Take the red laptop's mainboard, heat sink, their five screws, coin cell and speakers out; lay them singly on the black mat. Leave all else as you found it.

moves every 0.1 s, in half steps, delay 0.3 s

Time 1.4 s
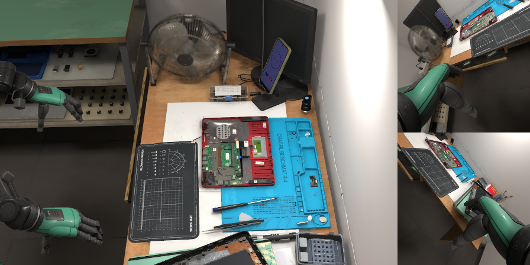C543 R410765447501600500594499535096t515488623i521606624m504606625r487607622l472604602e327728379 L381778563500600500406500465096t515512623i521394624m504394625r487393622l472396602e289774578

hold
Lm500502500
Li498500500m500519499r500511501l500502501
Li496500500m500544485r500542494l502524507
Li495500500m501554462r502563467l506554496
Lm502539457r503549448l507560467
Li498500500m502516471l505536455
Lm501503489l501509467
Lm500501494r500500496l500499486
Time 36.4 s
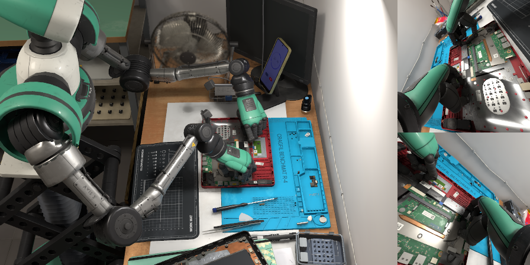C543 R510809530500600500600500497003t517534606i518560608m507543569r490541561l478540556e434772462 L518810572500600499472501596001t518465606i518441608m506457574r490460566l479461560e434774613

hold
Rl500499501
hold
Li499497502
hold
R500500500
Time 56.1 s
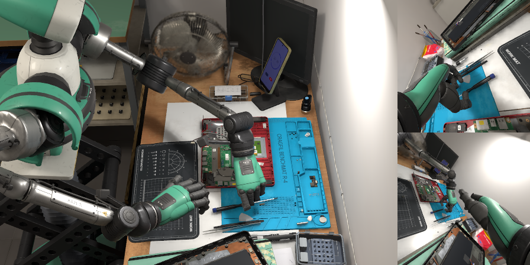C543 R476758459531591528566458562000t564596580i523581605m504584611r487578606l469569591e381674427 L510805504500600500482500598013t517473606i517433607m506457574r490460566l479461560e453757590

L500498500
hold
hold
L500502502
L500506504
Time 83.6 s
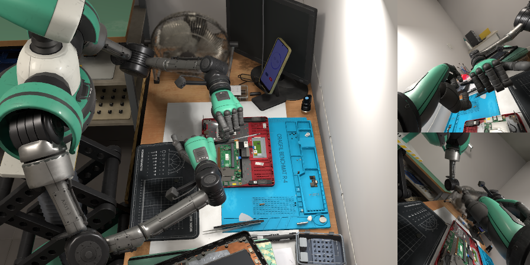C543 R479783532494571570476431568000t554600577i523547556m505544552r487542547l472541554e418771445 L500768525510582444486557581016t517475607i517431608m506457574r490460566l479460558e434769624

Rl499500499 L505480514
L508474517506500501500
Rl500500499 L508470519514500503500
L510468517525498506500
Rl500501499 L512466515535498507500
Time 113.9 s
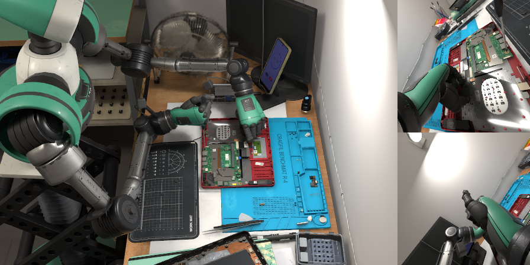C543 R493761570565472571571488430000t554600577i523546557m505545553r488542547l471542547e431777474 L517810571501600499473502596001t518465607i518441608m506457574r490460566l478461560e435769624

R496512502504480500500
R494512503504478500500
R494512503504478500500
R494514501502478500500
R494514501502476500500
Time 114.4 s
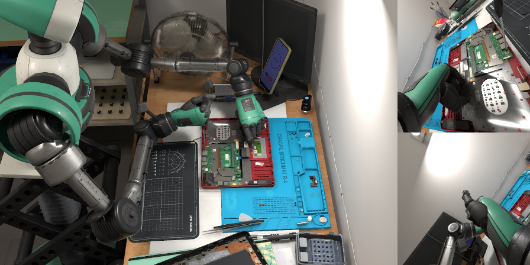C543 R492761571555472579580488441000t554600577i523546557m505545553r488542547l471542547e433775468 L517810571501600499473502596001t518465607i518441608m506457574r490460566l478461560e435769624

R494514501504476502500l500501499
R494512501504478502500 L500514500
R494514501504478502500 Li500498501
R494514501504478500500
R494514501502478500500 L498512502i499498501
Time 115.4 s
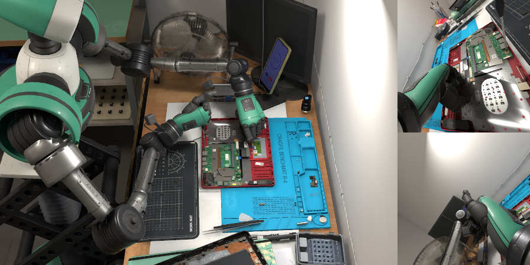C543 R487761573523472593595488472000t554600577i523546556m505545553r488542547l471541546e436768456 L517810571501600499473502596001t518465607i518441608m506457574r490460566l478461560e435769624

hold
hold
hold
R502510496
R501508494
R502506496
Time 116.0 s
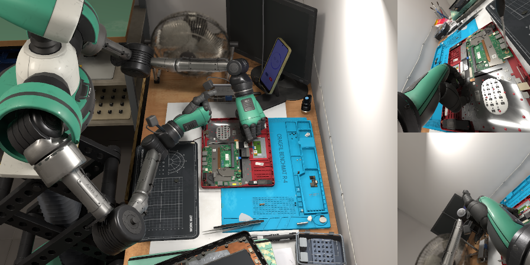C543 R486761573521472594596488475000t554600577i523546556m505545553r488542547l471541546e437767456 L517810571501600499473502596001t518465607i518441607m506457574r490460566l478461560e435769624

hold
R502506498 Li499498502
R500506498502496502500
R498508498502490502500
R494508499502478502500
R490508499502468502500 Li499498502
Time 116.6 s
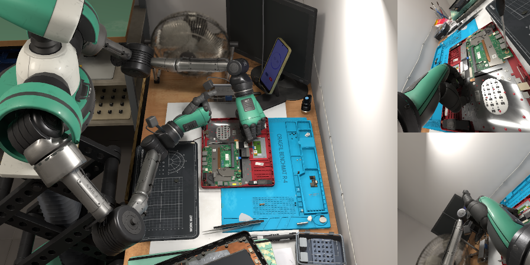C543 R486760572521472594596488475000t554600577i523546556m505544553r488542547l471541546e436767455 L517810571501600498473502596001t518465607i518441607m506457574r490460566l478461560e435769624

R490508497502462502500
R490508497500460502500l500501499
R487508495500460502500
R489508495500460502500
R489508495500460502500
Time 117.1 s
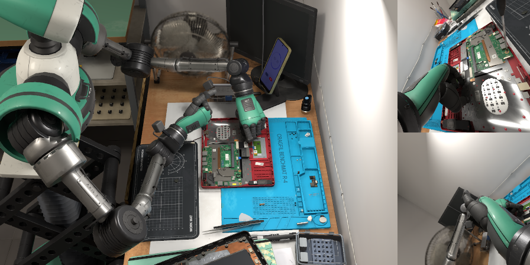C543 R483760572499471596599488498000t554600577i523546556m505544553r488542547l471541546e440760450 L517810571501600499473502596001t518465607i518441608m506457574r490460566l478461560e435769624

R489508493500458502500
R491506491500458502500
R491508491500458502500
R491508491502460502500 Li499498503
R491506491500460502500
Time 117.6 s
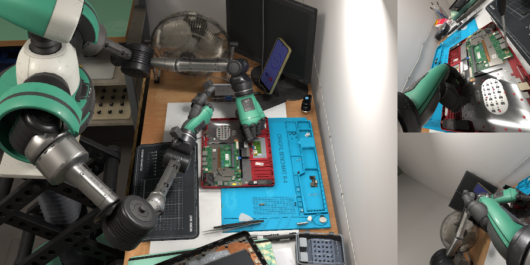C543 R478760571466472590594488532000t554600577i523546556m505544553r488542547l471541546e449747448 L517810571501600499473502596001t518465607i518441608m506457574r490460566l478461560e435769624

R493506489500460502500 Li499498502
R495506488500458502500
R495506488502458502500
R495506488500458502500
R495506488500458502500
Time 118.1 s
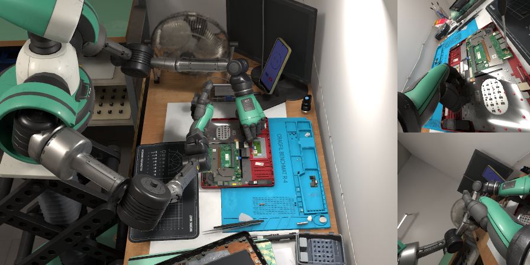C543 R475760568438472573578488562000t554600577i523546556m505544553r488542547l471541546e457736454 L517810571501600498473502596001t518465607i518442609m506457574r490460566l478461560e435769624

R497506488500458502500 Li499497501
R499506488502464504500
R499506490502470504500
R499506494500480502500
Rl499501499
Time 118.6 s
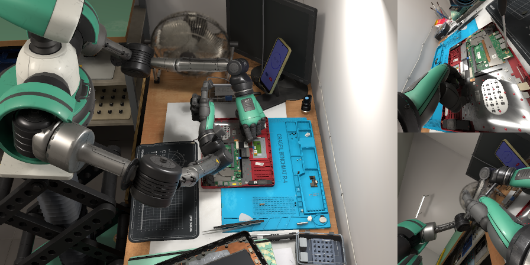C543 R472760564416472547552489585000t554600577i523546556m505544553r488542547l471541546e463732464 L517810571501600499473502596001t518465607i518441608m506457574r490460566l478461560e435769624

hold
hold
R502494500
R502488500l500501499
R504488502502508504500
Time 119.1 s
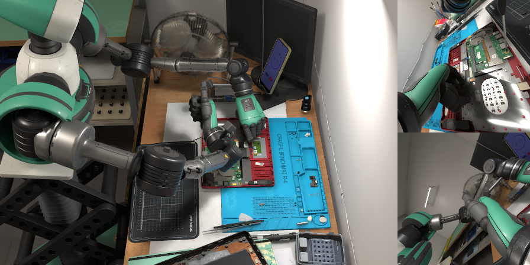C543 R471760562412473538542489590000t554600577i523546556m505544553r488542547l471541545e464732467 L517810571501600498473502596001t518465607i518441608m506457574r490460566l478461560e435769624

R504494504502518502500r500502499
R507498505502534502500i500502499m500502499r500501499
R507500511502550500500
R512500515502566500500i500501500m500501500r500501502l500500501 Li499498503
R514500517504578500500e443556431
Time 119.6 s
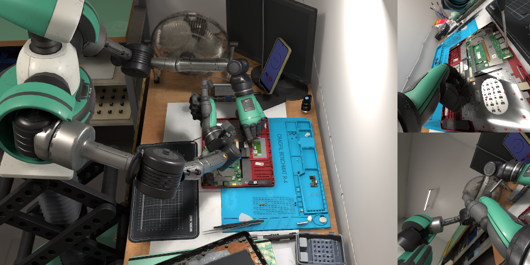C543 R472758563415471545549489586000t554600577i523546556m505544553r488542547l471541545e462732462 L517810571501600498473502596001t518465607i518441608m506457574r490460566l478461560e435769624

R518498516504584500500i500501499r500501501e430580441
R520498516502586502500i500501499l500501501e416604460
R521500512500584502500i500502498m500503499r500502498l500501499e408618483
R523500508502584500500l500501497e409616513
R525500506502584500500r500502498e420608542
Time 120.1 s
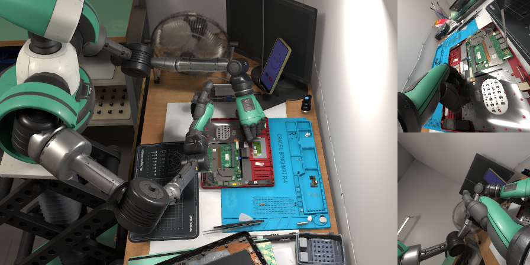C543 R476757568451469581587486547000t554600577i523546557m505544553r488542548l471540546e452743449 L517810571501600498473502596001t518465607i518442608m506457574r490460566l478461560e435769624

R529498505502588502500e434596567 Li499497501
R530502501500590504500e446586588
R532502499500590502500
R531502493500590502500
R529502491502590502500
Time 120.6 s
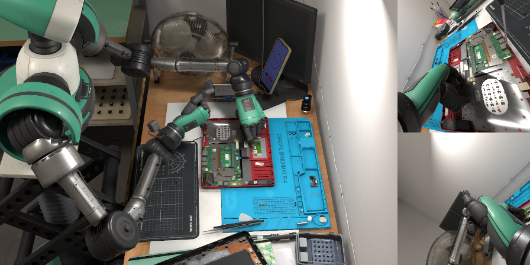C543 R485757571524468592595486470000t554600577i523546556m505544553r488542547l471541544e430773458 L517810571501600498473502596001t518465607i518441608m506457574r490460566l478461560e435769624

R525502487502588502500e476530637
R523500486502586502500e489510634
R519500484500578502500e510492616 Li499497502
R515500484500566502500e527476594
R509500489502548502500e537472565
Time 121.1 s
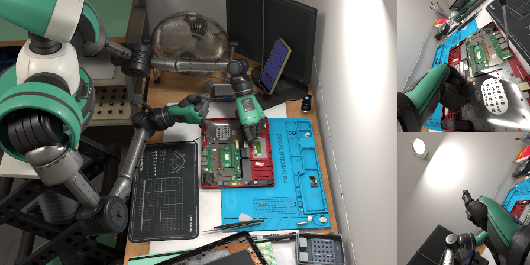C543 R493758567576468556555486418000t554600577i523546556m505544553r488542546l471541544e422783483 L517810571501600498473502596001t518465607i518441608m506457574r490460566l478461560e435769624

R505498493502532500500e534476541
R502500498500512500500e525486514 L498512500
R502502502500496500500
R500504504500488502500m500502500e514496479
R498506504500486502500
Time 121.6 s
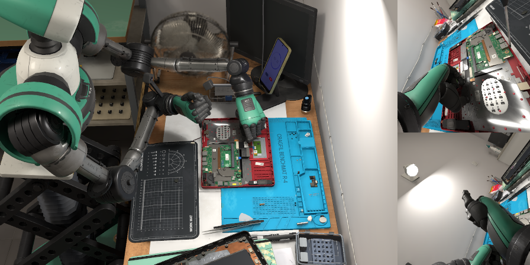C543 R497758562594468511507487401000t554600577i523546556m505544553r488542546l471541544e429778503 L517810571501600498473502596001t518465607i518441608m506457574r490460566l478461560e435769624

R500502502500490500500
R500502500
hold
Li499498502
R504500500e508496499
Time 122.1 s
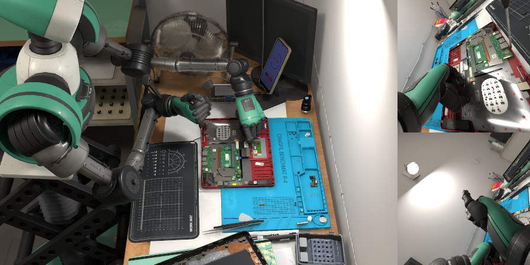C543 R496758563593469519516487402000t554600577i523546556m505544553r488542546l471541544e431778499 L517810571501600498473502596001t518465607i518441608m506457574r490460566l478461560e435769624

R510500499500498500500e514492495
R516500498500494500500e517492490
R512502501500492500500e507498489
R506502501500492500500e497504490
R502504502500494502500
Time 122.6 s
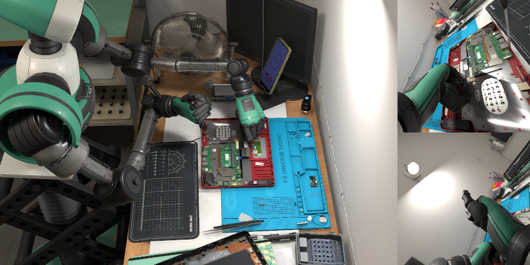C543 R497758563593468520517487402000t554600577i523546556m505544553r488542546l471541544e433777498 L517810571501600498473502596001t518465607i518441608m506457574r490460566l478461560e435769624

R500504502500494502500
R500504502500494500500
hold
R502502500500498500500
hold
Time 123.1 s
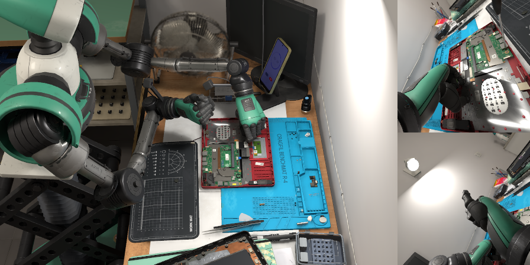C543 R498759564592469525522487403000t554600577i523546556m505544553r488542546l471541544e432778496 L517810571501600498473502596001t518465607i518441608m506457574r490460566l478461560e435769624

hold
R500502500
hold
R502504500
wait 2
R500504500i500501500m500501500r500501502l500500502
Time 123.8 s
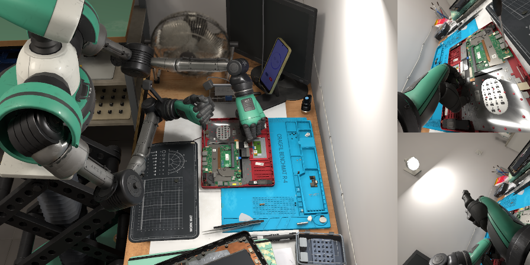C543 R498760564591468527524487404000t554600577i523546556m505544553r488542546l471541544e432778496 L517810571501600498473502596001t518465607i518441608m506457574r490460566l478461560e435769624

hold
hold
R502502500l500500501
hold
hold
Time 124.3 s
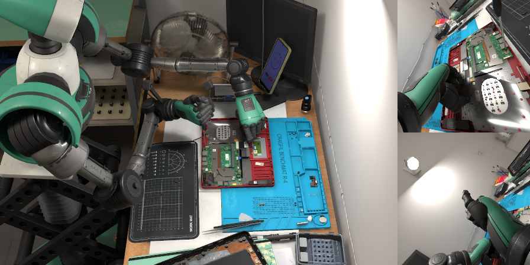C543 R498760564591469527524487404000t554600577i523546556m505544553r488542548l471540546e432778496 L517810571501600498473502596001t518465607i518441608m506457574r490460566l478461560e435769624

Ri500502499m500502499r500501499 Li500499503
R504504500m500503499r499502497l499502496
R504504502500496498500
R503504506500488498500 L498512500
R497504508500478500500 Li499498501
R493502509502468500500
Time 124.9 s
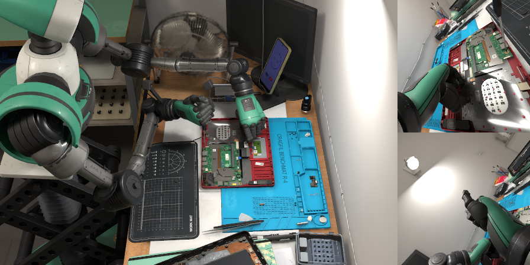C543 R498760564591469527524487404000t554600577i523546556m505544553r488542548l471540546e432778496 L517810571501600498473502596001t518465607i518441609m506457574r490460566l478461560e435769624

R491502511502460498500 Li500498500
R491504513502458498500
R489504511500458500500
R489504511500456500500 Li499498501
R487502509502456498500
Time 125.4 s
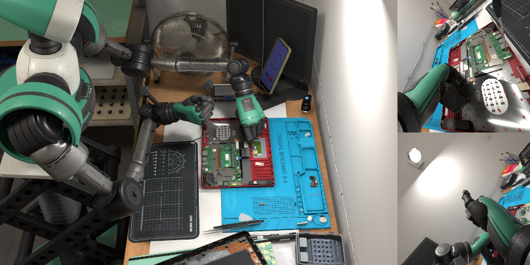C543 R497760567582469549547487413000t554600577i523546556m506544553r487542546l471541544e433778484 L517810571501600498473502596001t518465607i518441608m506457574r490460566l478461560e435769624

R487502509502456498500
R485504508502456500500
R485504508502456500500 L498512500
R484504506502458500500
R486504505502458500500
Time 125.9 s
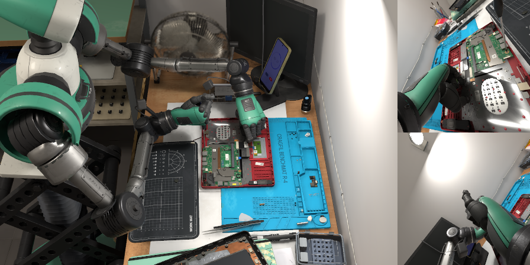C543 R493760571559469575575486435000t554600577i523546556m506544553r487542546l471541544e435774470 L517810571501600499473502596001t518465607i518441608m506457574r490460566l478461560e435769624

R484502504502456500500
R484504502502456500500 Li499498502
R484504502502456500500
R484502500502456500500
R486502497500456500500
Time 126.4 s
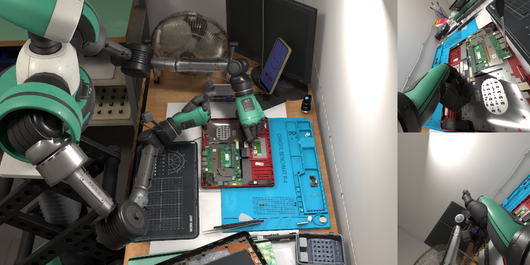C543 R488760573528470591593487467000t554600577i523546556m506544553r487542546l471541544e438767457 L517810571501600498473502596001t518465607i518441607m506457574r490460566l478461560e435769624

R486504497500458500500
R486504497500458500500
R485504495500458500500
R487504493500456500500
R489504491500456502500
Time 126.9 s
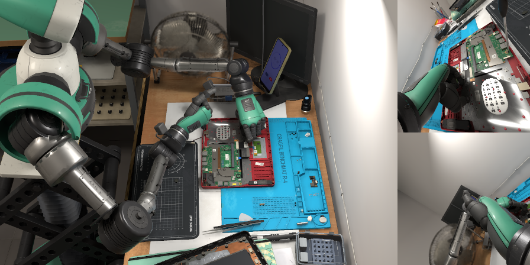C543 R483760573497469595599487499000t554600577i523546556m506544553r487542546l471541544e442759451 L517810571501600498473502596001t518465607i518441608m506457574r490460566l478461560e435769624

R489504491500458502500
R489504491500458500500
R489504491500458500500
R491502489500456502500
R491502489500456502500
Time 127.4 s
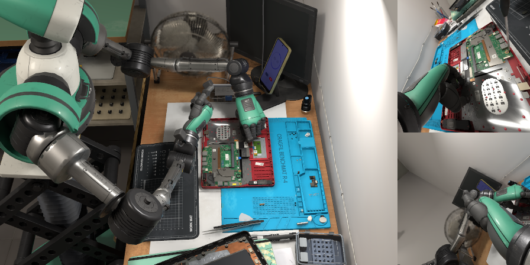C543 R477760571460469586592487538000t554600577i523546556m506544553r487542546l471541544e452744450 L517810571501600498473502596001t518465607i518441608m506457574r490460566l478461560e435769624

R491502487502456500500 Li499498502
R491504487502456500500
R493502487502456502500
R495502486500456502500
R494502484500458502500
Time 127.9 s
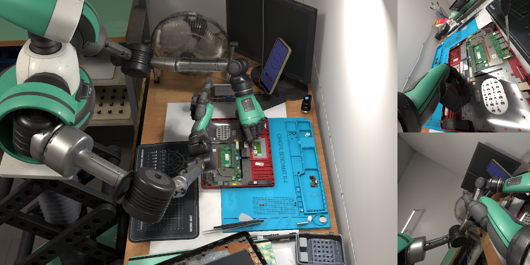C543 R473760567431470566571487569000t554600577i523546556m506544553r487542546l471541544e460735458 L517810571501600498473502596001t518465607i518441608m506457574r490460566l478461560e435769624

R494502484502458502500
R496502484502456502500
R499502486502460500500
R499502490500468500500
R499502492500478502500
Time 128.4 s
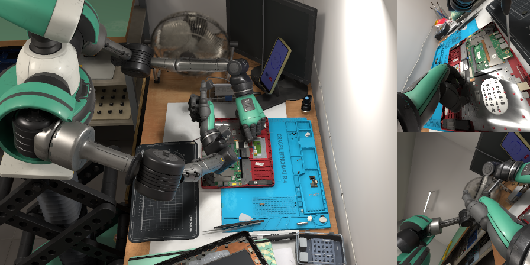C543 R471760562412469537542487590000t554600577i523546556m506544553r487542546l471541544e464733469 L517810571501600498473502596001t518465607i518441608m506457574r490460566l478461560e435769624

hold
R500502498502496502500
R500502500502498502500
hold
hold
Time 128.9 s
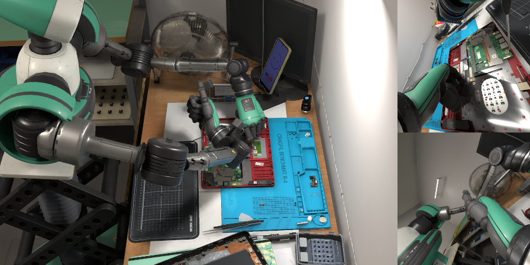C543 R470760559407470519524488596000t554600577i523546556m506544553r487542546l471541544e465733475 L517810571501600498473502596001t518465607i518441608m506457574r490460566l478461560e435769624

R502494500
R502488502500502502500
R502486504502510502500
R503492508502520502500
R507498511500536502500
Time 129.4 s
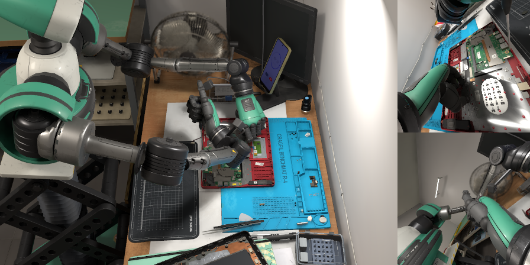C543 R470759559407470518523488597000t554600577i523546556m506544553r487542546l471541544e466732475 L517810571501600498473502596001t518465607i518441608m506457574r490460566l478461560e435769624

R510498517500552504500
R512498521500570502500i500501499m500501500r500501502l500501502
R517498524500584502500e455532410
R522498522500592502500r500501501e440556418
R524498520502594502500i501502499m500503499r500502498l500501497e427584435
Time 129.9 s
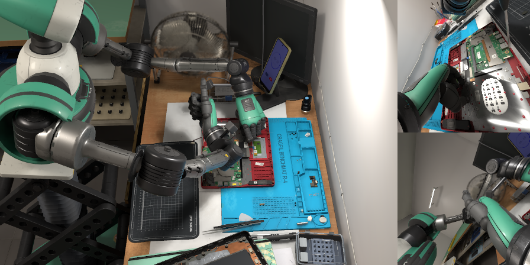C543 R472757563416467544550487586000t554600577i523546556m506544553r487542546l471541544e462734462 L517810571501600498473502596001t518465607i518441608m506457574r490460566l478461560e435769624

R525496514502590502500e417604458
R525498512500586502500e412614485
R527496507500586502500e415612515
R528498503502588502500e426606544
R532500499502592502500e439596570
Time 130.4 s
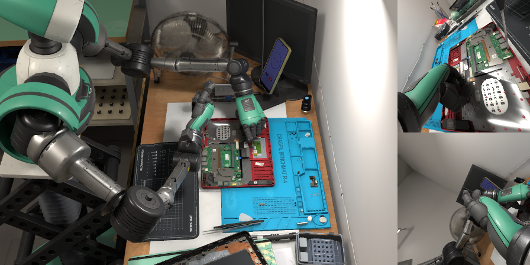C543 R480757570471466589596487526000t554600577i523546556m506544553r487542547l471541544e444754448 L517810571501600498473502596001t518465607i518441608m506457574r490460566l478461560e435769624

R534502497500596504500e449588596
R533502493500598504500e455576615
R531502487500598504500e461562631
R526500483500596502500e466544640
R524502480500596502500e474524643
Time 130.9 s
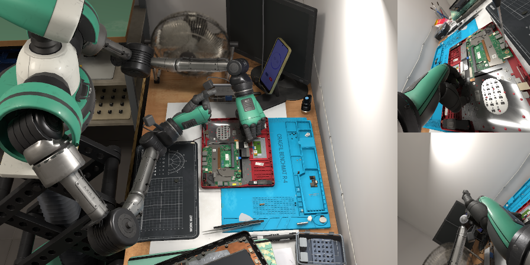C543 R490756570542466584587487452000t554600577i523546556m506544553r487542546l471541544e430776466 L517810571501600498473502596001t518465607i518442608m506457574r490460566l478461560e435769624

R518502480502586502500e491504632
R512502483502574502500e521482606
R507500485502556502500e536472575
R505500489500540502500e537472549
Re526480521
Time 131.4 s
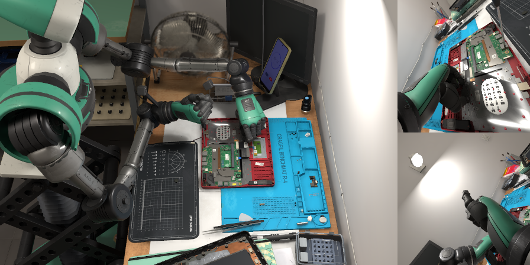C543 R497757563589465531529488405000t554600577i523546556m506544553r487542546l471541544e426781496 L517810571501600498473502596001t518465607i518441608m506457574r490460566l478461560e435769624

R502502502500500500500
R500502504500488500500e510498483
R498506504500486500500i500502499m500502499 L498510500
R500504502500490500500
L498512500i500498501
